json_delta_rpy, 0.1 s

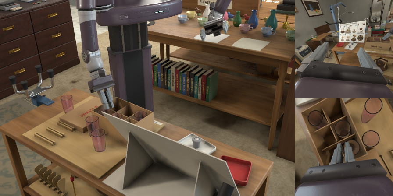R 431 -288 107, 49 10 -86, 21 -98 1, 13. L 349 252 303, 83 -56 -7, -54 -76 -37, 94. Base. Camera 1592 -537 796, -82 30 -49, 37 93 -5

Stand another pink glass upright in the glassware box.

{"right": {"position": {"x": 9.2, "y": -4.8, "z": 7.9}, "rotation": {"roll": 0.0, "pitch": 0.0, "yaw": 1.5}}}
